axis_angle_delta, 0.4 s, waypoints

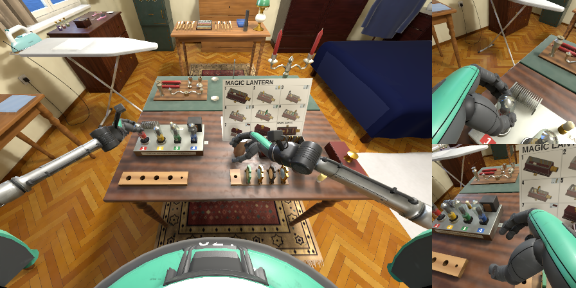R 403 -65 206, 1 74 -67, 100 -2 -1, 52, tips 15 13 124, 24 80 125, 6 80 125, -10 40 66, -21 39 60. L 579 348 144, 57 -37 -73, -56 -83 -2, 25, tips 15 -26 124, 23 -64 125, 6 -66 125, -10 -43 56, -22 -42 51. Base. Head 0 50. Camera 87 0 641, 62 0 -78, 0 -100 0

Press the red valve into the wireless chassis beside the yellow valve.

right position: 0.0 0.0 0.0; gripper: 5.2; thumb: 0.0 0.0 0.0; index: 0.0 0.0 0.0; ring: 0.0 0.0 0.0; little: 0.0 0.0 -0.1
left position: 0.1 0.0 -0.3; rotation: 0.70 0.71 0.00 0.7; gripper: 1.0; thumb: 0.1 -1.4 -0.3; index: -0.1 0.5 -0.2; middle: 0.0 0.7 -0.2; ring: 0.0 0.1 0.0; little: 0.0 0.0 0.0
base: 0.0 0.0 0.0
